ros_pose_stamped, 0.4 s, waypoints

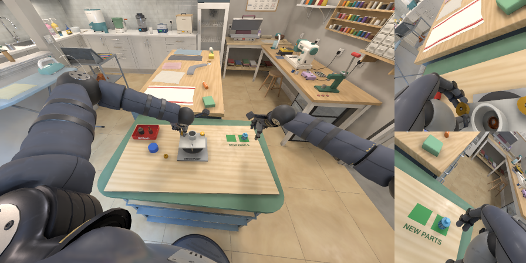R 667 -68 163, 0 0 -100, 97 26 0, 59, tips 14 9 124, 24 84 126, 6 83 125, -10 40 66, -21 39 59. L 551 285 132, 0 0 -100, -68 -73 0, 15, tips 14 -33 124, 24 -63 125, 6 -63 125, -10 -41 58, -22 -41 52. Base. Head 22 46. Camera 125 30 647, 65 26 -72, 38 -93 0
right_pose: {position: {x: 0.6669, y: -0.0684, z: 0.1633}, orientation: {x: -0.608, y: -0.794, z: -0.001, w: 0.001}}
right_gripper: {position: 0.0592}
right_thumb: {thumb_x: 0.0145, thumb_y: 0.0095, thumb_z: 0.1245}
right_index: {index_x: 0.0237, index_y: 0.0840, index_z: 0.1257}
right_middle: {middle_x: 0.0063, middle_y: 0.0833, middle_z: 0.1254}
right_ring: {ring_x: -0.0098, ring_y: 0.0404, ring_z: 0.0659}
right_little: {little_x: -0.0211, little_y: 0.0393, little_z: 0.0592}
left_pose: {position: {x: 0.5508, y: 0.2847, z: 0.1325}, orientation: {x: 0.931, y: -0.366, z: 0.000, w: 0.002}}
left_gripper: {position: 0.0155}
left_thumb: {thumb_x: 0.0144, thumb_y: -0.0327, thumb_z: 0.1239}
left_index: {index_x: 0.0238, index_y: -0.0629, index_z: 0.1250}
left_middle: {middle_x: 0.0060, middle_y: -0.0633, middle_z: 0.1246}
left_ring: {ring_x: -0.0099, ring_y: -0.0414, ring_z: 0.0577}
left_little: {little_x: -0.0216, little_y: -0.0411, little_z: 0.0521}
base: {forward: 0.0000, left: 0.0000, turn_left: 0.000}
head: {pan: 0.385, tilt: 0.799}

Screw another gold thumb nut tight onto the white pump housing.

right_pose: {position: {x: 0.6666, y: -0.0678, z: 0.1631}, orientation: {x: -0.608, y: -0.794, z: -0.001, w: 0.001}}
right_gripper: {position: 0.0589}
right_thumb: {thumb_x: 0.0145, thumb_y: 0.0094, thumb_z: 0.1245}
right_index: {index_x: 0.0237, index_y: 0.0842, index_z: 0.1257}
right_middle: {middle_x: 0.0063, middle_y: 0.0839, middle_z: 0.1255}
right_ring: {ring_x: -0.0098, ring_y: 0.0404, ring_z: 0.0660}
right_little: {little_x: -0.0208, little_y: 0.0394, little_z: 0.0593}
left_pose: {position: {x: 0.5502, y: 0.2857, z: 0.1334}, orientation: {x: 0.718, y: -0.696, z: -0.002, w: 0.001}}
left_gripper: {position: 0.0011}
left_thumb: {thumb_x: 0.0165, thumb_y: -0.0505, thumb_z: 0.1179}
left_index: {index_x: 0.0221, index_y: -0.0540, index_z: 0.1221}
left_middle: {middle_x: 0.0061, middle_y: -0.0554, middle_z: 0.1217}
left_ring: {ring_x: -0.0099, ring_y: -0.0421, ring_z: 0.0562}
left_little: {little_x: -0.0213, little_y: -0.0413, little_z: 0.0519}
base: {forward: 0.0000, left: 0.0000, turn_left: -0.001}
